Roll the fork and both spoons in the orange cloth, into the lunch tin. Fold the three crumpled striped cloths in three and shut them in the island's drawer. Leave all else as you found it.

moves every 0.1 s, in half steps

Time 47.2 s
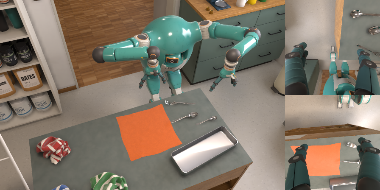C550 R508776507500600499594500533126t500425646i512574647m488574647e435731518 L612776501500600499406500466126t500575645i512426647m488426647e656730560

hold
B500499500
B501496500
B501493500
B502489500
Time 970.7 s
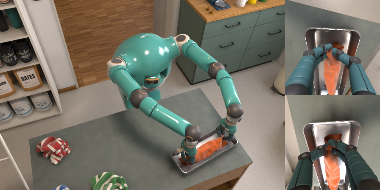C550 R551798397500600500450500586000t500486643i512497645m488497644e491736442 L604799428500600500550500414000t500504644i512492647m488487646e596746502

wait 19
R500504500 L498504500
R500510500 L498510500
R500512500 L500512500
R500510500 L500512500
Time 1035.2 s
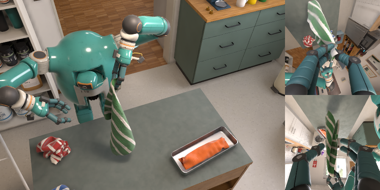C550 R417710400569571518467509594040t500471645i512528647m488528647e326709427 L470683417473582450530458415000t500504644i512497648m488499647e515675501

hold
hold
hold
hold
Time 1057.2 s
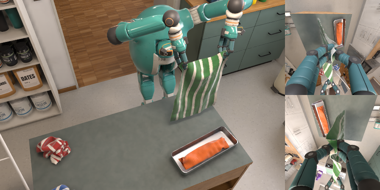C550 R543702465531592475469534589000t500496645i512502646m488502647e463686501 L593702483491592461531465412000t500504644i512497648m488499647e628679567

hold
hold
hold
hold
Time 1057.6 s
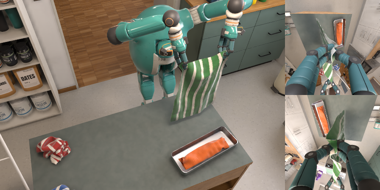C550 R543702465531592475469534589000t500496645i512502646m488502647e463686501 L593702483491592461531465412000t500504644i512497648m488499647e628679567

hold
hold
hold
hold
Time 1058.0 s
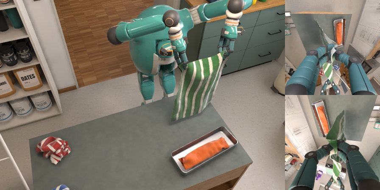C550 R543702465531592475469534589000t500496645i512502646m488502647e463686501 L593702483491592461531465412000t500504644i512497648m488499647e628679567

hold
hold
hold
hold
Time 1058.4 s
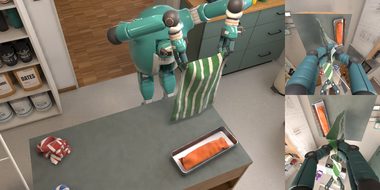C550 R543702465531592475469534589000t500496645i512502646m488502647e463686501 L593702483491592461531465412000t500504644i512497648m488499647e628679567

hold
hold
hold
hold
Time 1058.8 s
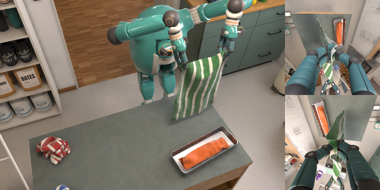C550 R543702465531592475469534589000t500496645i512502646m488502647e463686501 L593702483491592461532465412000t500504644i512497648m488499647e628679567

hold
hold
hold
hold
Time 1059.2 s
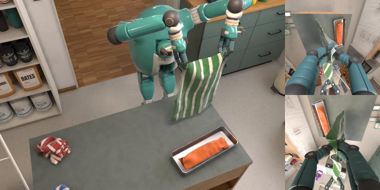C550 R543702465531592475469534589000t500496645i512502646m488502647e463686501 L593702483491592461532465412000t500504644i512497648m488499647e628679567

hold
hold
R500500490 L507500493502500498500
R499500482 L514500487
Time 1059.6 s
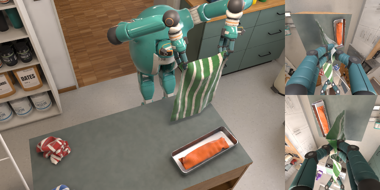C550 R543702464531592475469534589000t500496645i512502646m488502647e463686500 L593702482492592461531465412000t500504644i512497648m488499647e628679566

R499500484 L512502489
hold
hold
hold
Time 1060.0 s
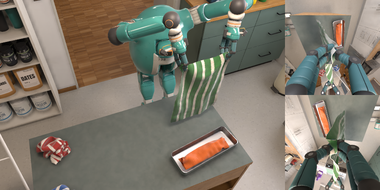C550 R543702462531592475469534589000t500496645i512502646m488502647e464686500 L595703481492592462531466411000t500504644i512497648m488499647e628679565

hold
hold
hold
hold
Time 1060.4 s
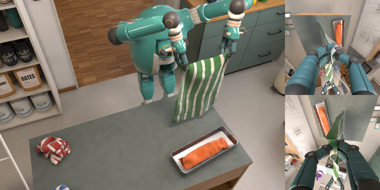C550 R543702462531592475469534589000t500496645i512502646m488502647e464686500 L595703481492592462531466411000t500504644i512497648m488499647e628679566

hold
hold
hold
R498500488 L506498491
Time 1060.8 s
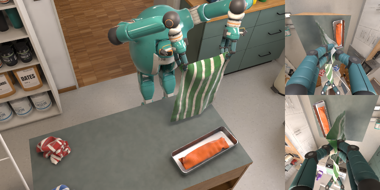C550 R543702463531592475469534589000t500496645i512502646m488502647e464686500 L595702481492592462531466411000t500504644i512497648m488499647e628679566

R496502480 L513498485500500502500
R497502484 L510502488
hold
hold
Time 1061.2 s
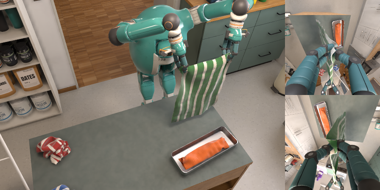C550 R542702459531592476469534589000t500496645i512502646m488502647e465686500 L596702479491592462531466411000t500504644i512497648m488499647e627680564

L500498502
hold
hold
hold
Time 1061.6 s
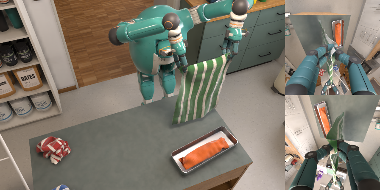C550 R542702460531592475469534589000t500496645i512502646m488502647e465686500 L596702479491592462531466411000t500504644i512497648m488499647e627680564

hold
hold
R498500490 L509500492
R498502480 L515500485500500498500
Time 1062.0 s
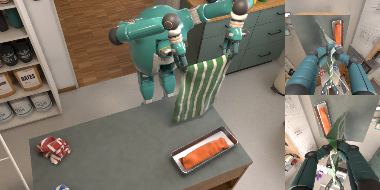C550 R542702459531592475469534589000t500496645i512502646m488502647e465686500 L597702478491592462531466411000t500504644i512497648m488499647e627680564

R499504482 L512502488
hold
L502500502
hold
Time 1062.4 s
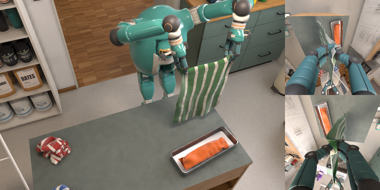C550 R542703457531592475469534589000t500496645i512502646m488502647e466687500 L598702477492592462531466411000t500504644i512497648m488499647e626680563

hold
hold
hold
hold
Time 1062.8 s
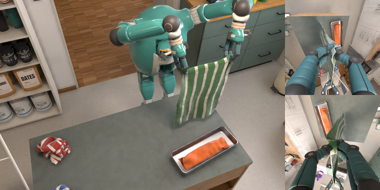C550 R542703457531592475469534589000t500496645i512502646m488502647e466687500 L598702477492592462531466411000t500504644i512497648m488499647e626680563

R498498500
hold
hold
hold
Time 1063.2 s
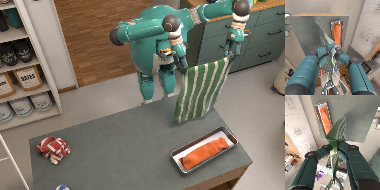C550 R542703457531592475469534589000t500496645i512502646m488502647e466687500 L598702477492592462531466411000t500504644i512497648m488499647e626680563

hold
hold
hold
hold
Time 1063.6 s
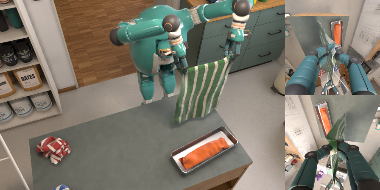C550 R542703457531592475469534589000t500496645i512502646m488502647e466687500 L598702477492592462531466411000t500504644i512497648m488499647e626680563

hold
hold
hold
hold
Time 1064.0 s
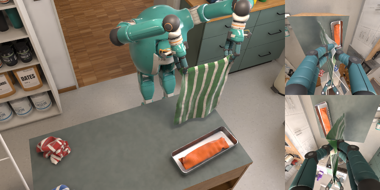C550 R542703457531592475469534589000t500496645i512502646m488502647e466687500 L598702477492592462531466411000t500504644i512497648m488499647e626680563

hold
hold
hold
hold
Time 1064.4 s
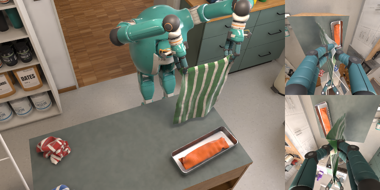C550 R542703457531592475469534589000t500496645i512502646m488502647e466687500 L598702477492592462531466411000t500504644i512497648m488499647e626680563

R493498518500500502500 L493502518
R488498535503502504500 L486502535502498502500
R484498544504502501500 L484500546505498503500
R484500544504500501500 L484500546507500503500
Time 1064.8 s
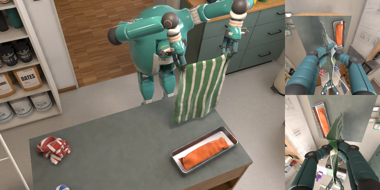C550 R540702463530593477469533589000t500496645i512502646m488502647e462686500 L596703483491592463532467411000t500504644i512497648m488500647e629680567

R484502542507500503500 L486502541506500501500
R486502541507500503500 L486502541506500501500
R486500541507500503500 L486502543507500503500e513494524
R484500544507500503500 L486500543507500503500e508490523
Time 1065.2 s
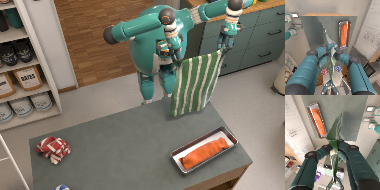C550 R537703472528594481468528591000t500496645i512502646m488502647e458686501 L593703492490594467532472410000t500504644i512497648m488500647e632679571

R484502544507500503500 L486502541509500502500
R486502541507500503500 L486502541509500502500
R485502540509500502500 L488502541507500503500
R486502541509500502500e483492509 L486502541507500503500
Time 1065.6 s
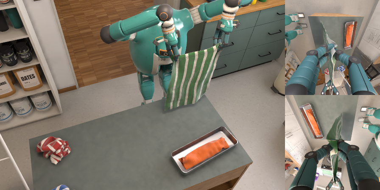C550 R534703481527595485468523592000t500496645i512502646m488502647e454685502 L589704501488595472533477408000t500504644i512497648m488500647e634678576

R486502543507500503500 L486502543507500503500
R484500542507500503500 L484502544507500503500
R484504542509500502500 L486506541509500502500
R486504541507500503500 L486504541509500502500
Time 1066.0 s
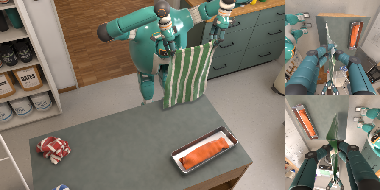C550 R530704491525596490468518593000t500496645i512502646m488502647e450684504 L586704511486596476533482407000t500504644i512497648m488500647e636677579

R485504540507500503500 L488502541506500501500
R486502541507500503500 L486502541506500501500
R486502541507500503500 L486504541507500503500
R486504541507500503500 L486504541507500503500
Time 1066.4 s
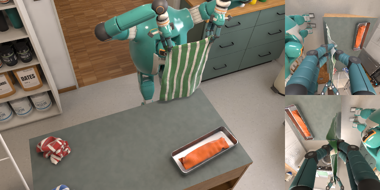C550 R527705500524597494468513594000t500496645i512502646m488502647e447684505 L583705520485597481533487407000t500504644i512497648m488500647e638677583

R486506541507500503500 L486504541509500502500
R487504537507500503500 L487504537
R492502524 L492504524504500501500
R498500509
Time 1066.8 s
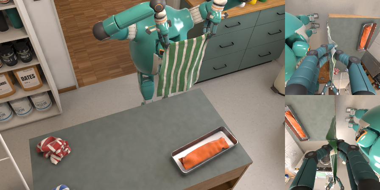C550 R524706508522598498467509594000t500496645i512502646m488502647e445684506 L580706528484597484534490406000t500504644i512497648m488500647e639677586

hold
hold
hold
hold
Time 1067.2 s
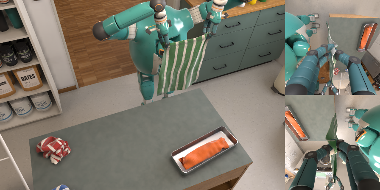C550 R524706508522598498467509594000t500496645i512502646m488502647e445684506 L580706528483597485534491406000t500504644i512497648m488500647e639677586

hold
L500500500
hold
hold
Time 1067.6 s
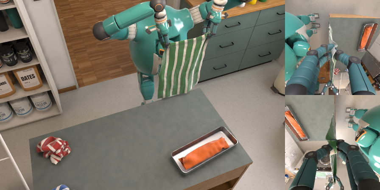C550 R524706508522598498467509594000t500496645i512502646m488502647e445684506 L580706528483597485534491406000t500504644i512497648m488500647e639677586

hold
hold
hold
hold
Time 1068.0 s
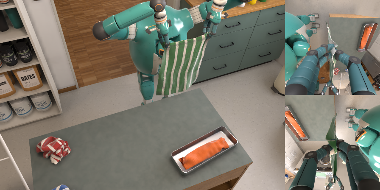C550 R524706508522598498467509594000t500496645i512502646m488502647e445684506 L580706528483597485534491406000t500504644i512497648m488500647e639677586

hold
hold
hold
hold
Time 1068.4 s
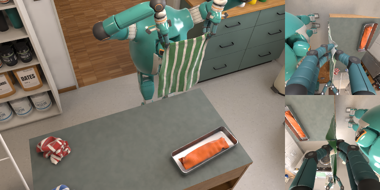C550 R524706508522598498467509594000t500496645i512502646m488502647e445684506 L580706528483597485534491406000t500504644i512497648m488500647e639677586

hold
hold
hold
hold
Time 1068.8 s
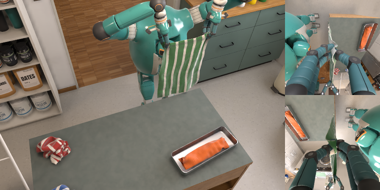C550 R524706508522598498467509594000t500496645i512502646m488502647e445684506 L580706528483597485534491406000t500504644i512497648m488500647e639677586

hold
hold
hold
hold
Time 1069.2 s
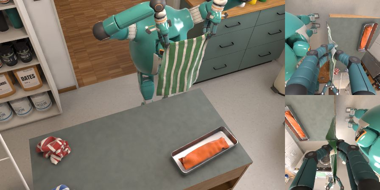C550 R524706508522598498467509594000t500496645i512502646m488502647e445684506 L580706528483597485534491406000t500504644i512497648m488500647e639677586

hold
hold
hold
hold
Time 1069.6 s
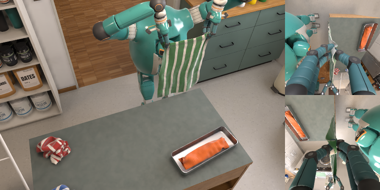C550 R524706508522598498467509594000t500496645i512502646m488502647e445684506 L580706528483597485534491406000t500504644i512497648m488500647e639677586

hold
hold
R501518496502498500500 L501518496
R504536489 L502534489
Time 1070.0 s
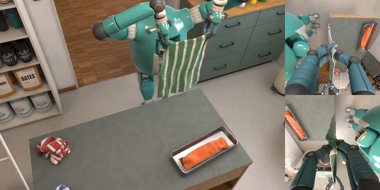C550 R524707508522597499467509594000t500496645i512502646m488502647e445684506 L580708527483597485534491406000t500504644i512497648m488500647e639678585

R507540482 L504536481
R508530478502500500500 L508528476502502500500
R510524469 L510524469502502502500e498504488
R513522463502500502500 L513520463e497506484
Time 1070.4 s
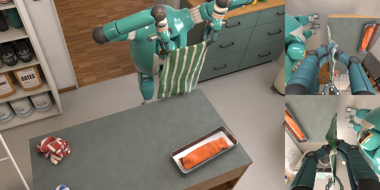C550 R526714503522597500466508594000t500496645i512502646m488502647e445688504 L582715522483598486533493406000t500504644i512497648m488500647e640680583

R513522463502500502500 L513520463502500500500e498510480
R513524463502500502500e510510490 L513524463e497512476
R512526465 L512526465502500502500e498512480
R510524468502500500500 L510526469502498502500
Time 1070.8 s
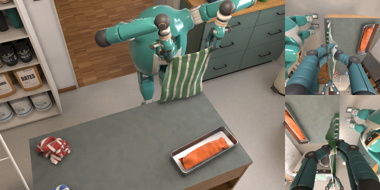C550 R529720495521598502466505594000t500496645i512502646m488502647e448690501 L585720514482598488533494406000t500504644i512497648m488500647e639682578

R510528469504500501500 L511528471502498502500
R510532469 L510530469504500501500
R512530469 L510530468
R510528469502500500500 L510530469
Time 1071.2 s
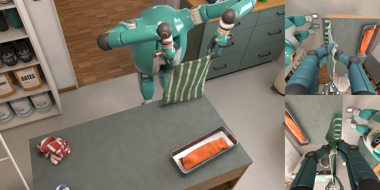C550 R532726488520598504466503594000t500496645i512502646m488502647e450694499 L587726507481598490533497406000t500504644i512497648m488500647e639685573

R511530471 L511528471500500500500
R511530471 L511528471
R511530471 L510530469
R509530472500502502500 L510532469502500500500
